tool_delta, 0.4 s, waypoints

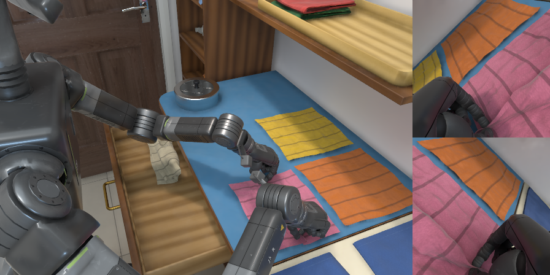R 220 696 502, 2 100 1, 89 -2 46, 0, tips 16 33 123, 18 46 121, 6 44 69, -10 41 61, -21 40 56. L 152 697 693, 3 100 0, -98 3 -21, 0, tips 16 -35 122, 17 -49 121, 6 -44 70, -10 -40 62, -21 -40 56. Base. Camera 1470, -2 61 79, 100 3 0

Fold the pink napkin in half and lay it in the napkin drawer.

R498505501499500500500t501514496i501493498m500500496r500501496l500500498 L499494501500499501500t501484496i503515496m500500495r500499495l500499498 B501499500
